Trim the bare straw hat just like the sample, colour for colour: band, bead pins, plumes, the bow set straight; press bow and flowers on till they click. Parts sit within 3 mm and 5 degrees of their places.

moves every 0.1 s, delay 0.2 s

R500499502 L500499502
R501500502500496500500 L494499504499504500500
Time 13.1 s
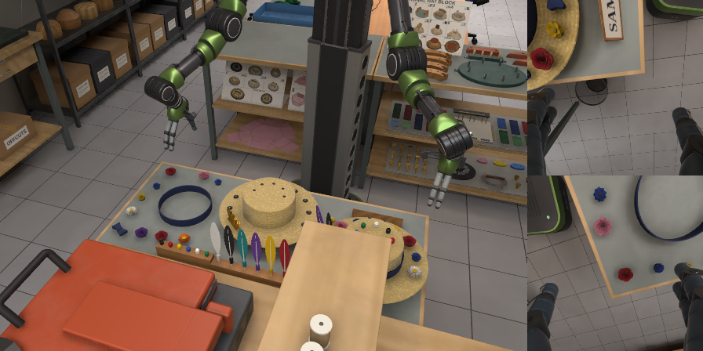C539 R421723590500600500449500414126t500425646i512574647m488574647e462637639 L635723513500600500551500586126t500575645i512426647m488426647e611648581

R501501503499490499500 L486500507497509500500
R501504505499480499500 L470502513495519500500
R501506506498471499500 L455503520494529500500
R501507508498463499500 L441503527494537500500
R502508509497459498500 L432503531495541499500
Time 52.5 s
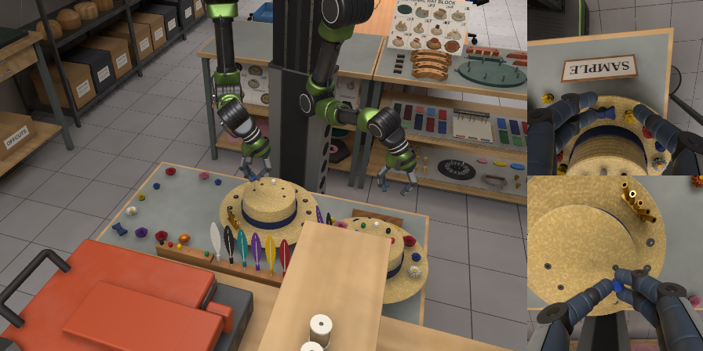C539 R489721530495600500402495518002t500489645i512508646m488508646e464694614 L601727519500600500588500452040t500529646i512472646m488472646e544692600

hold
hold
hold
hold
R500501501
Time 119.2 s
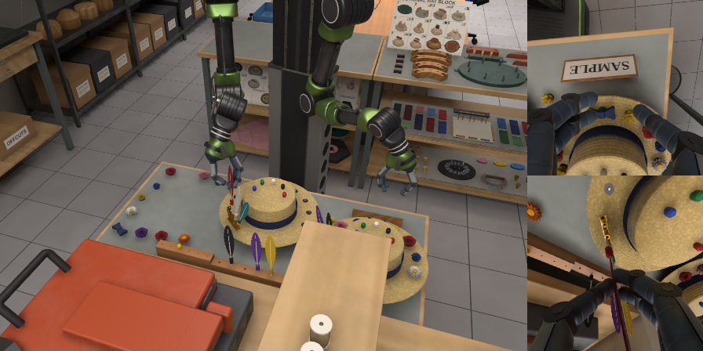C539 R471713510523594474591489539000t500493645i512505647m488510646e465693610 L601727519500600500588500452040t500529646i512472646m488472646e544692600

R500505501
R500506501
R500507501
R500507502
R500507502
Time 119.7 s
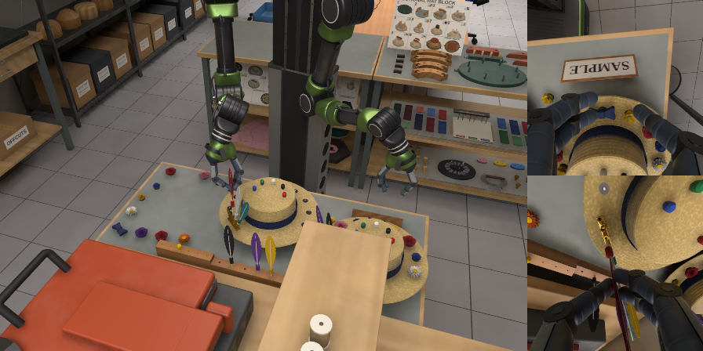C539 R471715509522594473593488535000t500493645i512505647m488510646e465693610 L601727519500600500588500452040t500529646i512472646m488472646e544692600

R500507501
R500507501
R500507501
R500507501
R500506501
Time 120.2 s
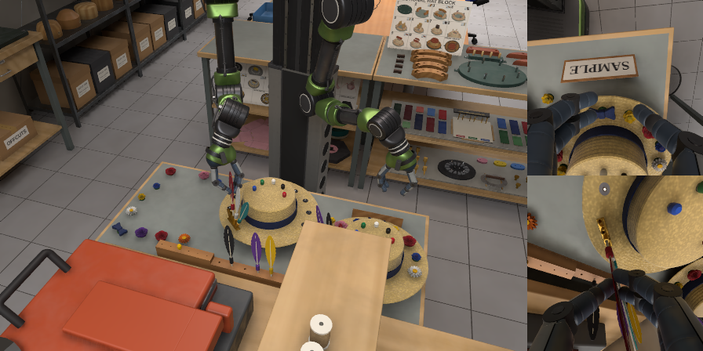C539 R471719509522594474593488535000t500493645i512505647m488510646e465693611 L601727519500600500588500452040t500529646i512472646m488472646e544692600

R500506502
R500507502
R500507502
R500507501t500509496i500490496m500493497
R500505501
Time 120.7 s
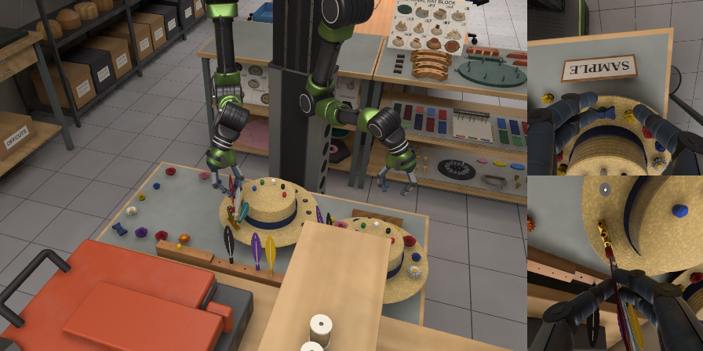C539 R471722509522594473593488535000t500493645i512505647m488510646e465693612 L601727519500600500588500452040t500529646i512472646m488472646e544692600

hold
hold
Rt500508497i500491496
Rt500504498i500496498m500497499
Rt500499500i500501500m500501500
Rt500498500i500502500m500502500
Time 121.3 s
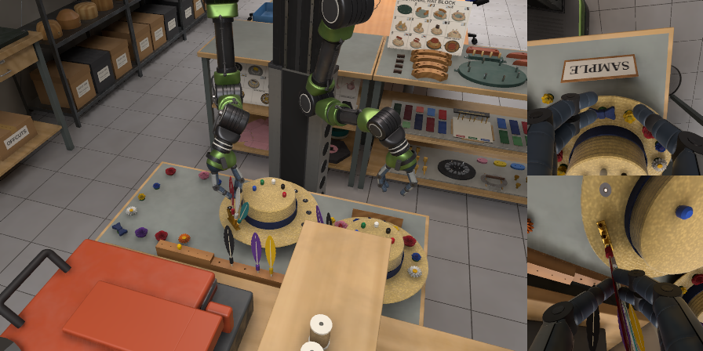C539 R471723509522594473593488535000t500493645i512505647m488509646e465693612 L601727519500600500588500452040t500529646i512472646m488472646e544692600

Rt500497500i500503500m500503500
Rt500496500i500504500m500504500
Rt500490500i500511500m500510500
Rt500490500i500511500m500508500
Rm500504500
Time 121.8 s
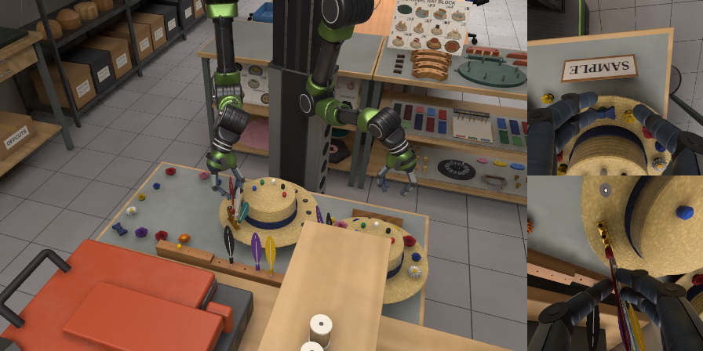C539 R471723509522594474593488535008t500487645i512511647m488515646e465693612 L601727519500600500588500452040t500529646i512472646m488472646e544692600

hold
hold
R500492501m500500501
R500482501
R500469501
R500461502t500498500i500502500m500502500
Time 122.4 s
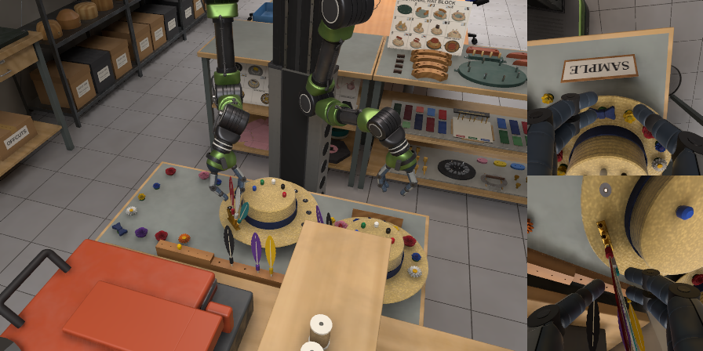C539 R471722509522594473593488535022t500480645i512519647m488519646e465693612 L601727519500600500588500452040t500529646i512472646m488472646e544692600

R500455502
R500453501500499500500
R499457493501493503500
R499464480503484508500
R498478466504474512500
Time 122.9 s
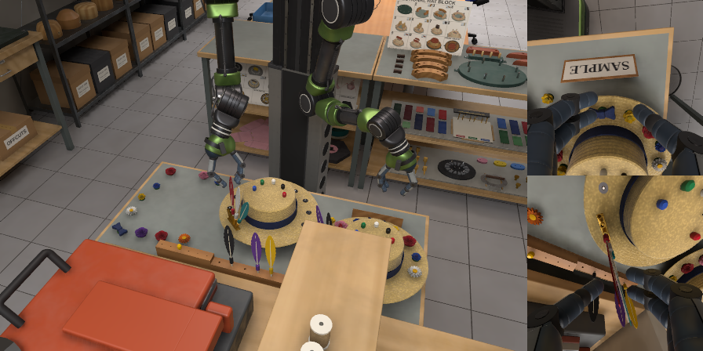C539 R471706509522594473593488535026t500478645i512521647m488521647e465691605 L601727519500600500588500452040t500529646i512472646m488472646e544692600

R498492454506466514500
R498506446507461514500
R499515441508459512500
R499521438508459510500
R500525438509460508500
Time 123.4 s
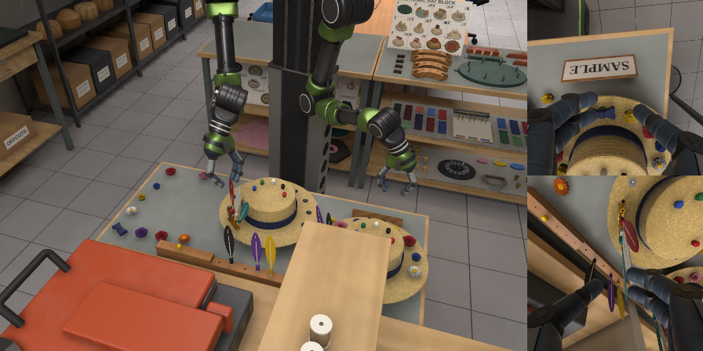C539 R471700493514598489572497570026t500478645i512521647m488521647e467683586 L601727519500600500588500452040t500529646i512472646m488472646e544692600

R500526449507468505500
R501526466504478503500
R500520483501489501500
hold
hold
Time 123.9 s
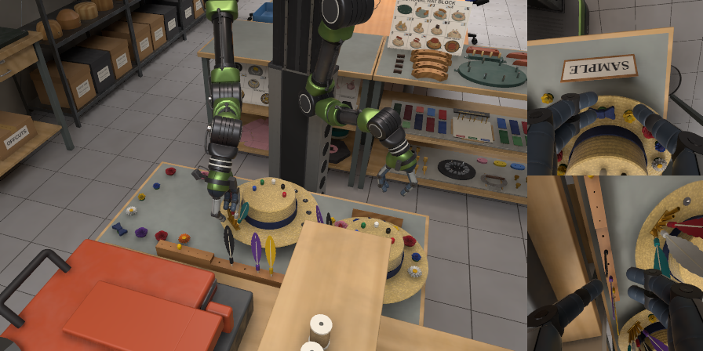C539 R471711472506600506533493594026t500478645i512521647m488521647e467671570 L601727519500600500588500452040t500529646i512472646m488472646e543691601

hold
hold
R500500501500500500500
hold
hold
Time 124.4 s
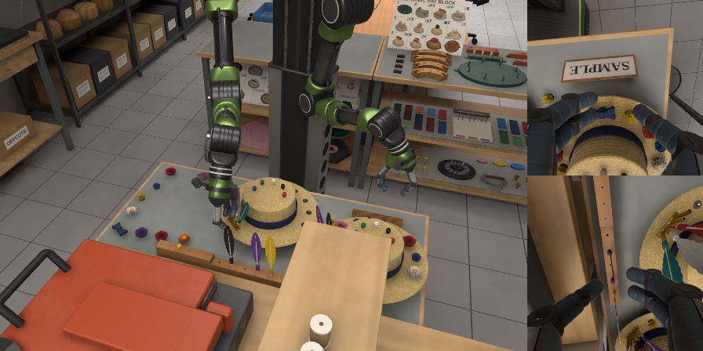C539 R471713471506600505531493595026t500478645i512521647m488521647e466671570 L601727519500600500588500452040t500529646i512472646m488472646e543691601

R500508502
R500518502
R500530502
R501537501
R501541500
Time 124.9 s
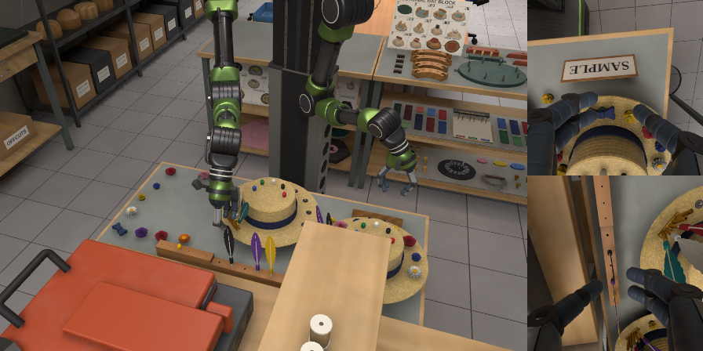C539 R471716471506600505531493595026t500478645i512521647m488521647e467672570 L601727519500600500588500452040t500529646i512472646m488472646e543691601

R501542500500500500500t500504500i500495500m500495500
R501537500
R501530501t500505500i500495500m500495500
R500519501t500505500i500494500m500494500
Rt500505500i500495500m500495500
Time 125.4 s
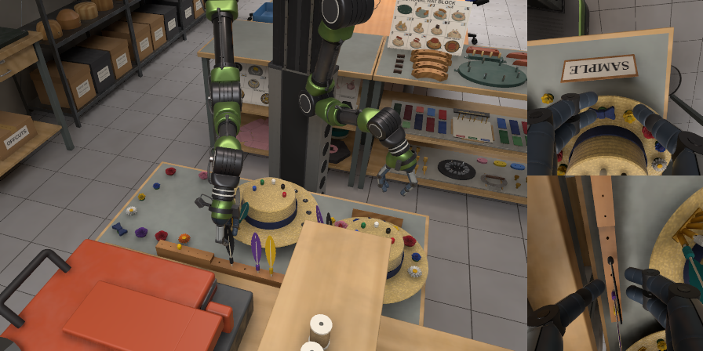C539 R471733471506600506531492595019t500481645i512517647m488518647e467672570 L601727519500600500588500452040t500529646i512472646m488472646e543691600

Rt500505500i500494500m500494500
Rt500505500i500494500m500494500
Rt500505500i500494500m500494500
Rt500505500i500494500m500494500
Rt500505500
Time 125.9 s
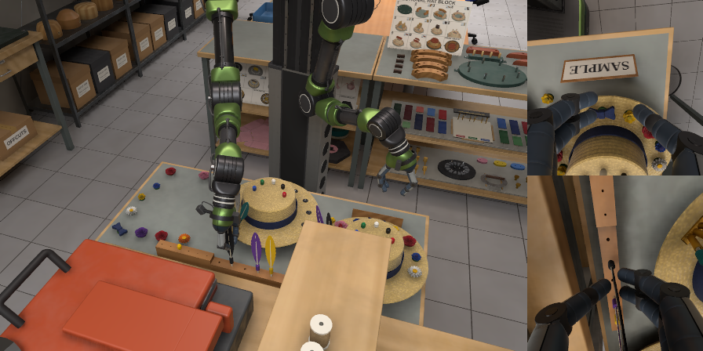C539 R471736471506600506531493595004t500488645i512510647m488510647e467672570 L601727519500600500588500452040t500529646i512472646m488472646e543691601

Rt500501499i500498499m500498499
Rt500504498i500496498m500496498
Rt500508495i500493496m500493496
R500495502t500510495i500492496m500492496
R500486502
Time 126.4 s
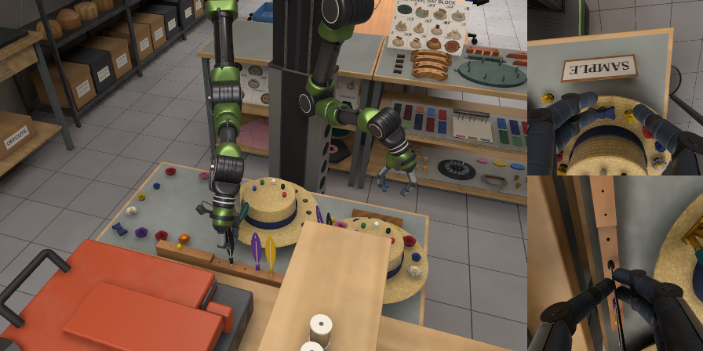C539 R471736471506600506531493595000t500491645i512506647m488506647e467672570 L601727519500600500588500452040t500529646i512472646m488472646e543691601

R499477502
R499469502
R497465506500502499500
R494462512499505498500
R488465526499511494500
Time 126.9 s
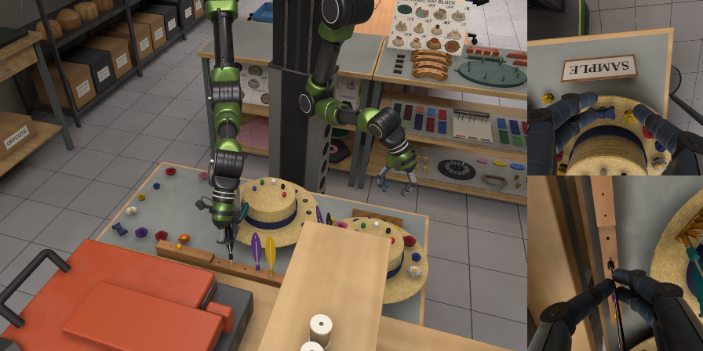C539 R471729471506600506531493595000t500492644i512506646m488506646e467672571 L601727519500600500588500452040t500529646i512472646m488472646e543691600

R480471545499520489500
R475477561500528486500
R472480571500533486500
R475481575501535488500
R479482576501536490500
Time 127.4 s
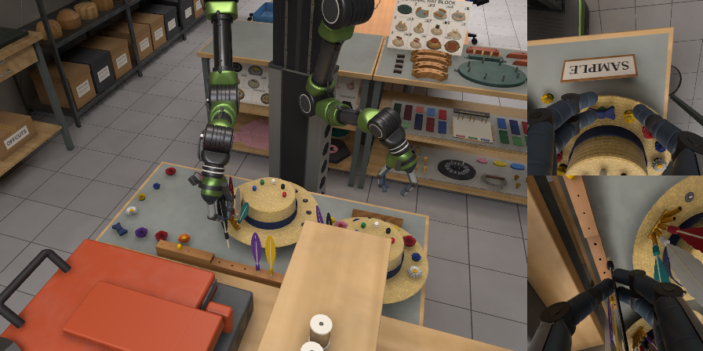C539 R465717485518598501551490585000t500492644i512506646m488506646e462683586 L601727519500600500588500452040t500529646i512472646m488472646e543691601

R491485573500532495500
R507490566498525501500
R518497552497517506500
R520505534497509507500
R515509518498504505500
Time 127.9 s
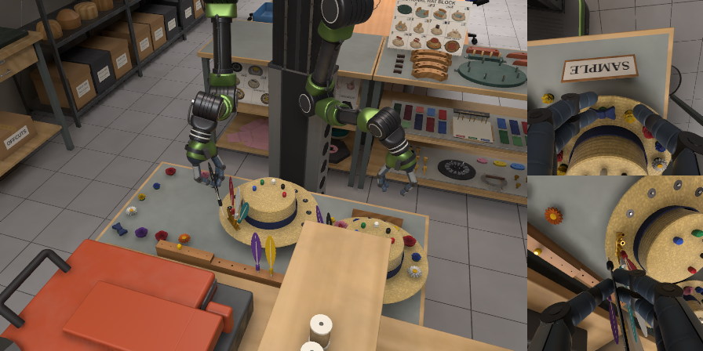C539 R460710514525596488582485555000t500492644i512506646m488506646e462693610 L601727519500600500588500452040t500529646i512472646m488472646e544692600

R508510507
R504506502
hold
hold
hold
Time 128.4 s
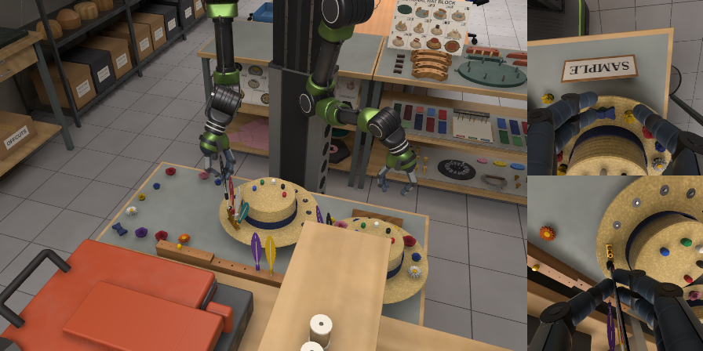C539 R465713520519597485586491551000t500492644i512506646m488506646e463694615 L601727519500600500588500452040t500529646i512472646m488472646e544692600

hold
R500500501501500499500
R500501501502500498500
R501503500
R501505500
R501506500
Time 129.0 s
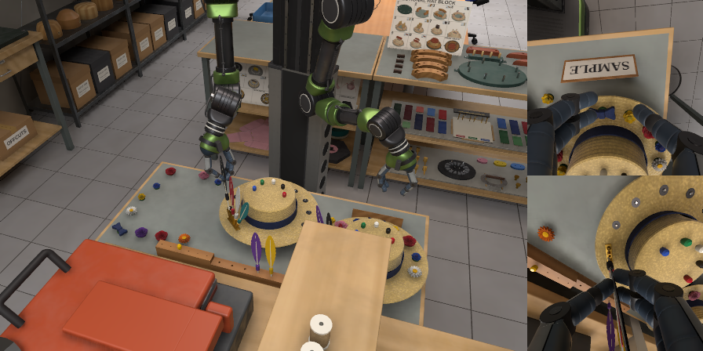C539 R465714520520597486585490551000t500492644i512506646m488506646e463694615 L601727519500600500588500452040t500529646i512472646m488472646e544692600

R501506500
R501506500
R501507500
R501507500501500500500
R501507500
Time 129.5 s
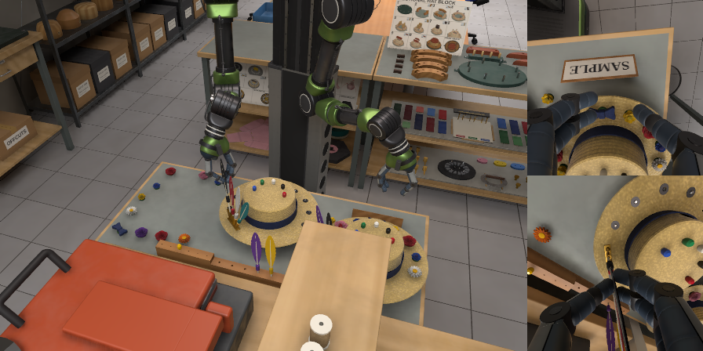C539 R466716519521597487585489551000t500492644i512506646m488506646e463694615 L601727519500600500588500452040t500529646i512472646m488472646e544692600

R501506500
R501507500
R501507500
R501507500501500501500
R501506499
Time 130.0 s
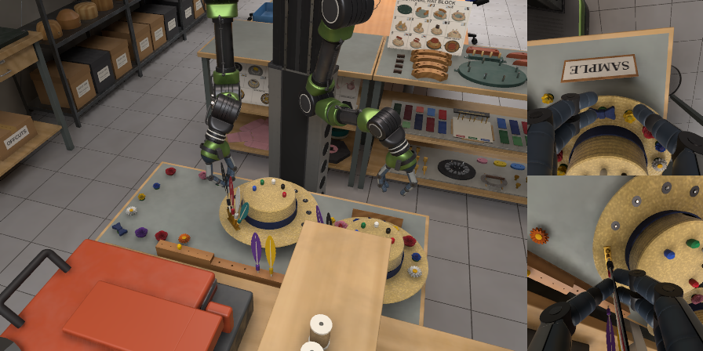C539 R466719519521597488585488551000t500492644i512506646m488506646e463694615 L601727519500600500588500452040t500529646i512472646m488472646e544692600

R501506499
R501507499
R501507500
R501506500
R501504501
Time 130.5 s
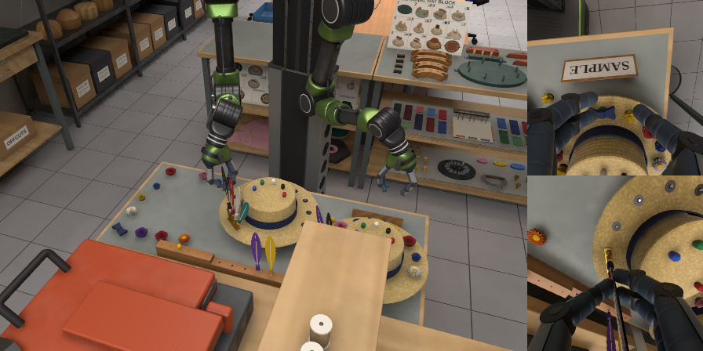C539 R466722518520597489586488551000t500492644i512506646m488506646e463694615 L601727519500600500588500452040t500529646i512472646m488472646e544692600

hold
hold
Rt500506498i500494498m500495498
Rt500502499i500498499m500498499
Rt500499500i500501500m500501500
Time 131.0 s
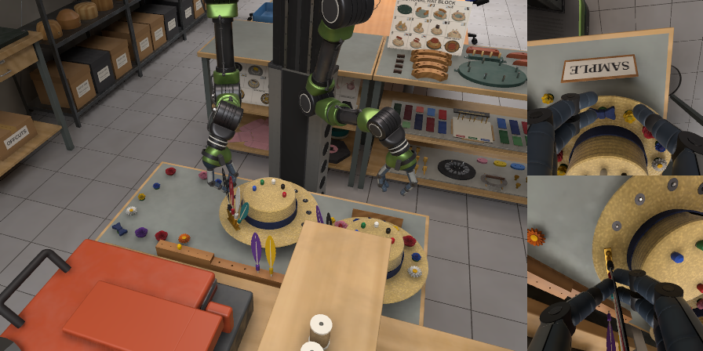C539 R467723518520597488586489551000t500492644i512506646m488506646e463694615 L601727519500600500588500452040t500529646i512472646m488472646e544691600

Rt500498500i500502500m500502500
R500501501t500497500i500503500m500503500
Rt500495500i500505500m500505500
Rt500490500i500511500m500511500
Rt500492501
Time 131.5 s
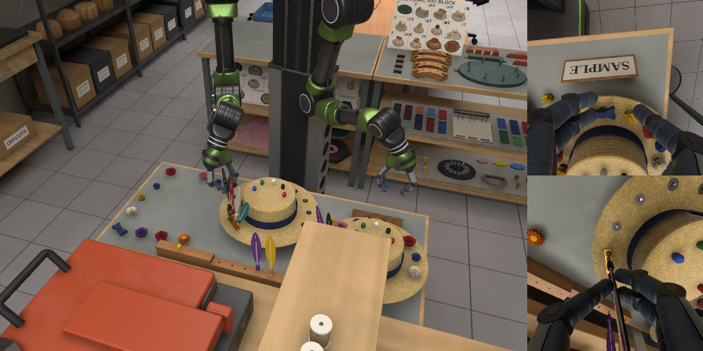C539 R467724518520597489585488551004t500488645i512509646m488509646e463694615 L601727519500600500588500452040t500529646i512472646m488472646e544692600

hold
hold
R500497502
R499488503
R497478506
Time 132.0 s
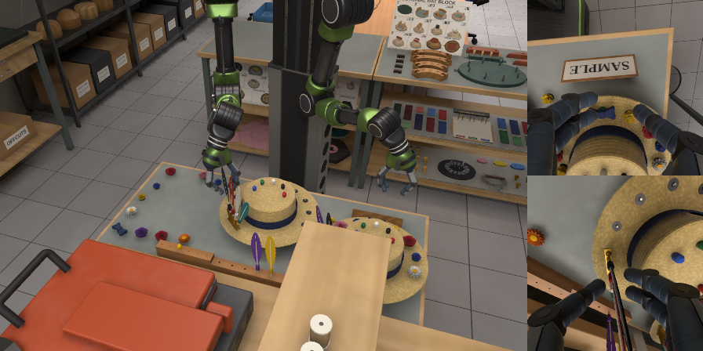C539 R467724518520597489585488551021t500481645i512519646m488519646e463694615 L601727519500600500588500452040t500529646i512472646m488472646e544692600

R496466508
R495459510t500497500i500502500m500502500
R495454510
R496454506501499500500t500498500
R503458490501491500500
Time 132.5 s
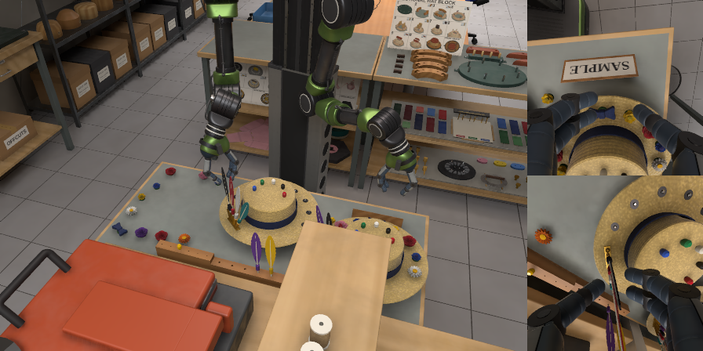C539 R465711520520597488586489551025t500479645i512520647m488520646e463693613 L601727519500600500588500452040t500529646i512472646m488472646e544692600

R511466470501483501500
R520476448501473501500
R526487433502468501500
R531496424502466502500
R533504423501468503500
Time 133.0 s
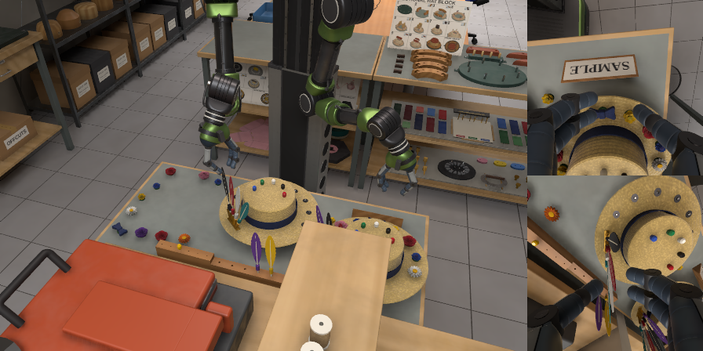C539 R470698507521598496570488570026t500478645i512521647m488521646e465688595 L601727519500600500588500452040t500529646i512472646m488472646e544692600

R536513425500472505500
R537520429499477507500
R536526434499481508500
R533529441499485509500
R525528457499490507500
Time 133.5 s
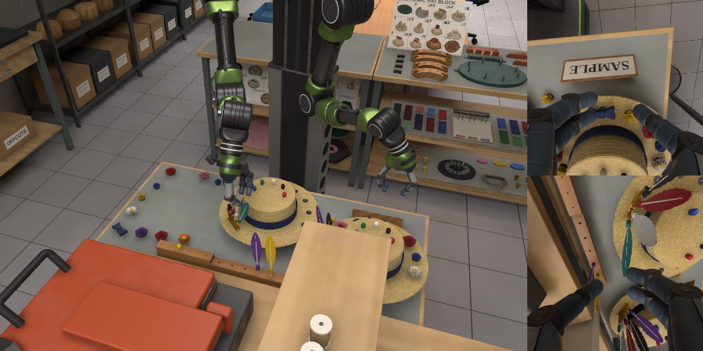C539 R484704476513599506539490591026t500478645i512521647m488521646e471672571 L601727519500600500588500452040t500529646i512472646m488472646e543691601

R516525475498494505500
R507516490
R502509498
hold
hold
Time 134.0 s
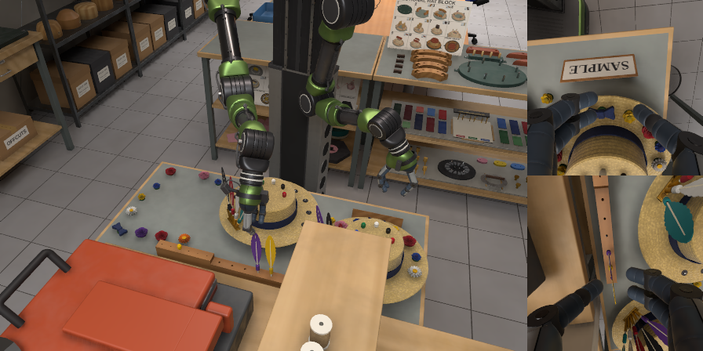C539 R491712464505600506531493595026t500478645i512521647m488521646e476663563 L601727519500600500588500452040t500529646i512472646m488472646e543691601

hold
R500501501
R500508501
R500518501500500499500
R500529500
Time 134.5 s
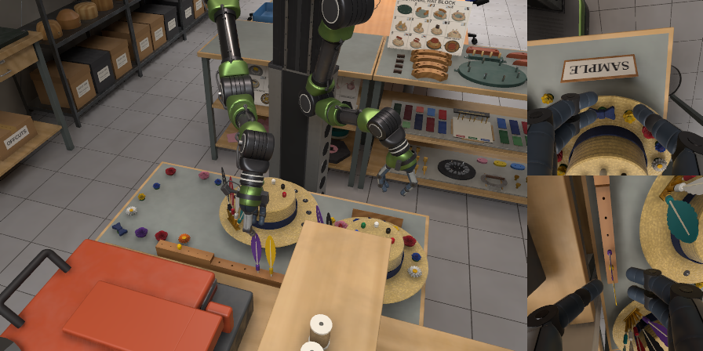C539 R491713464506600505531493595026t500478645i512521647m488521646e476663563 L601727519500600500588500452040t500529646i512472646m488472646e543691601

R500537500
R501541500
R501542501t500504500i500496500m500496500
R501537501t500505500i500495500
R501530501t500505500i500495500m500495500
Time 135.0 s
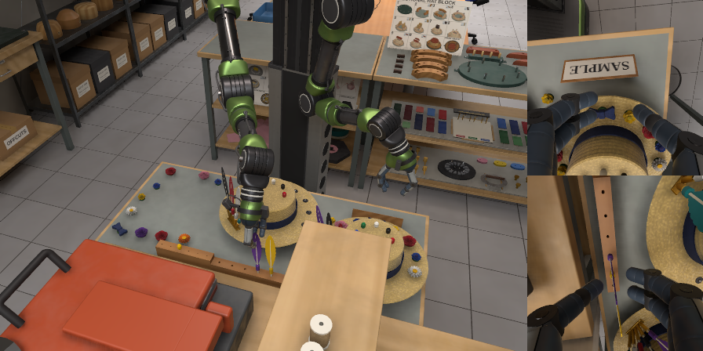C539 R491728464506600506531492595025t500479645i512520647m488520646e476662562 L601727519500600500588500452040t500529646i512472646m488472646e543691601

R500518501t500505500i500495500m500495500
Rt500505500i500495500m500495500
Rt500505500i500495500m500495500
Rt500505500i500495500m500495500
Rt500505500i500495500m500495500
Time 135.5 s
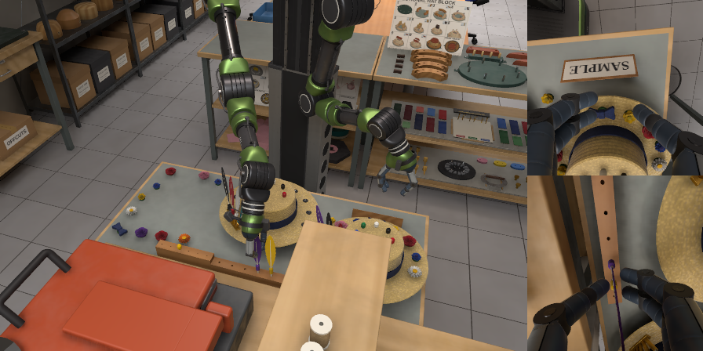C539 R491736464506600506531493595009t500487646i512513647m488513646e476660560 L601727519500600500588500452040t500529646i512472646m488472646e543691601

R500499502t500505500i500495500m500495500
Rt500505500i500495500m500495500
Rt500502500i500498500m500498500
Rt500504498i500497499m500497499
Rt500508496i500494497m500495497
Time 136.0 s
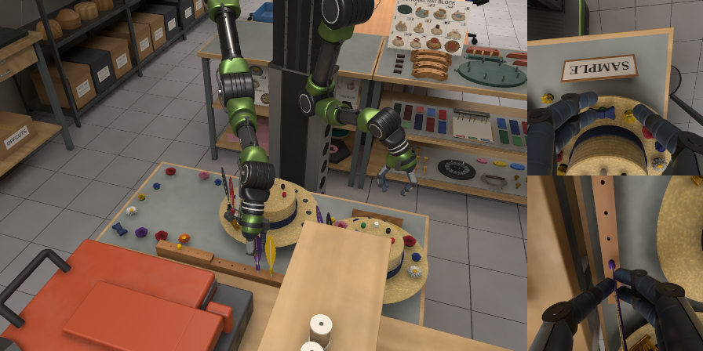C539 R491736464506600505531493595000t500492646i512508647m488508647e476660560 L601727519500600500588500452040t500529646i512472646m488472646e543691601

R499495501t500510494i500492496m500492496
R499486501
R499476502t500510495i500491496m500492496
R499469503t500510496m500492497
R495465505
R489461508499501501500
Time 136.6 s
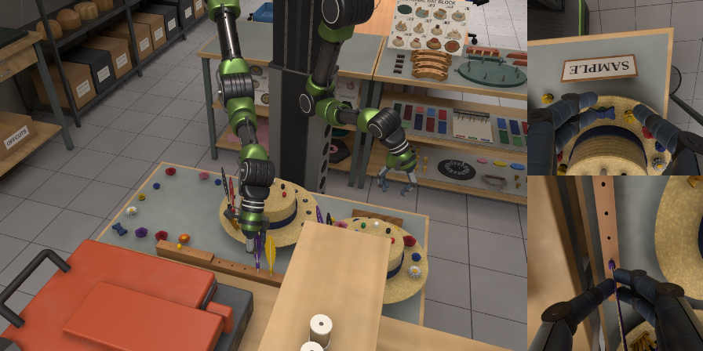C539 R491732464506600505531493595000t500493645i512506646m488507646e476662562 L601727519500600500588500452040t500529646i512472646m488472646e543691601

R475462517496502502500
R460466528493503502500
R449473540490505501500
R446479548488509497500
R452486552487513494500
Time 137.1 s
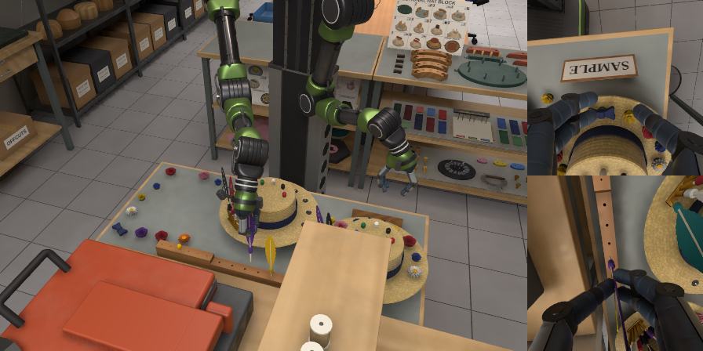C539 R483717469505600500533499594000t500493645i512506646m488507646e471674573 L601727519500600500588500452040t500529646i512472646m488472646e543691601

R459491552487516491500
R466495550488516489500
R470497548489516488500
R474498546490516486500
R475499546491516486500
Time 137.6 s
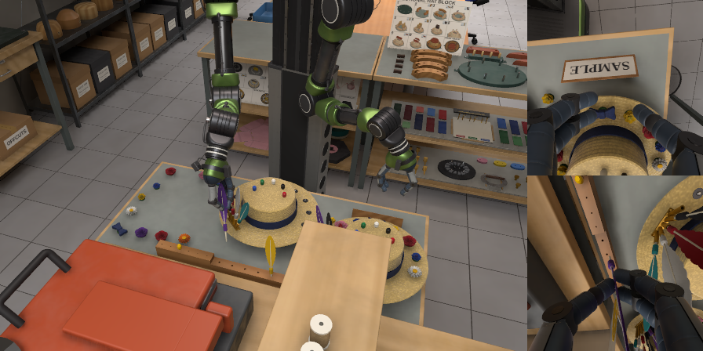C539 R465712489513597480551511586000t500493645i512506646m488507646e463689599 L601727519500600500588500452040t500529646i512472646m488472646e543692600

R477500546492516485500
R477500547493516485500
R480501550494516484500
R484501554496517484500
R495503556501516487500
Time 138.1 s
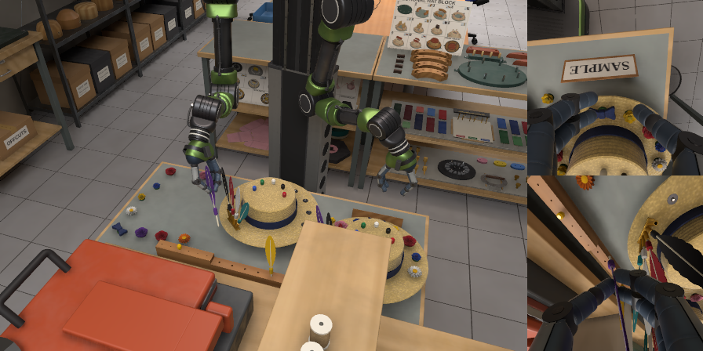C539 R455712507526589463571508570000t500493645i512506646m488507646e461695622 L601727519500600500588500452040t500529646i512472646m488472646e544692600

R511505555508514492500
R522508545512510497500
R523510530511506500500
R517511515508503501500
R509509505
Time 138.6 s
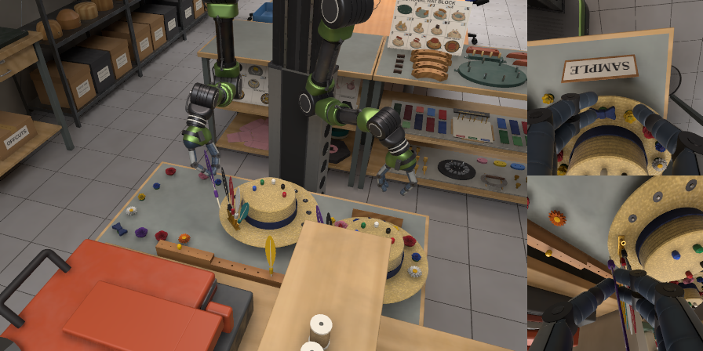C539 R457714529530588463584493554000t500493645i512507646m488507646e462695639 L601727519500600500588500452040t500529646i512472646m488472646e544692600

R504506501
hold
hold
hold
hold
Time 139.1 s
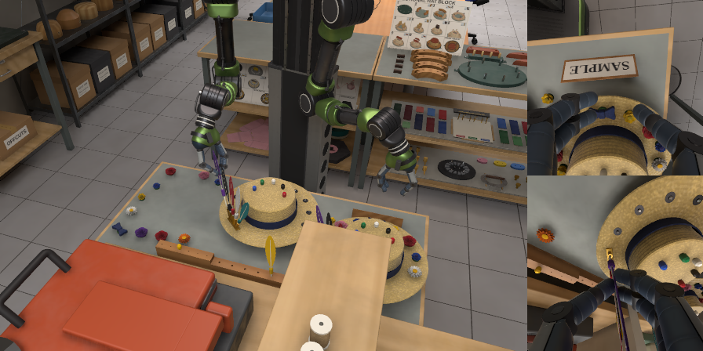C539 R459717530529590466585492552000t500493645i512506646m488507646e462695639 L601727519500600500588500452040t500529646i512472646m488472646e544692600

R500500501499500499500
R500502500498500498500
R500503500
R501505499
R502505499499500499500
R502506498
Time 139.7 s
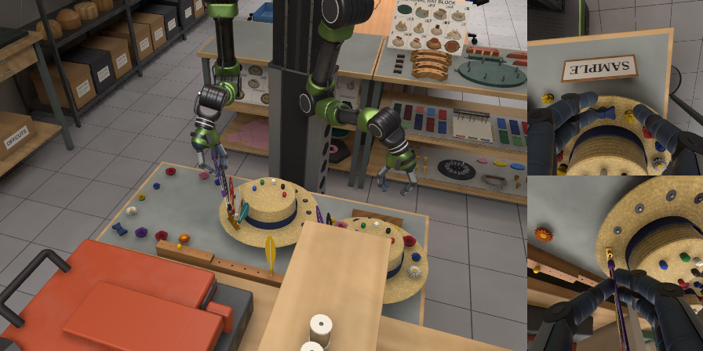C539 R459718530531588465585491553000t500493645i512506646m488507646e462695640 L601727519500600500588500452040t500529646i512472646m488472646e544692600

R502506498
R502507498
R502506498
R502506498
R502506498501500501500
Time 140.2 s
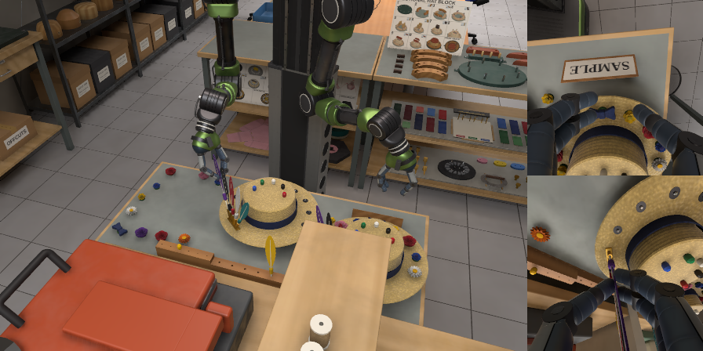C539 R460720529531588465585491553000t500493645i512506646m488507646e462695640 L601727519500600500588500452040t500529646i512472646m488472646e544692600

R502507498
R502506498
R501506498
R501506498t500509496m500491496
R502506498501501500500
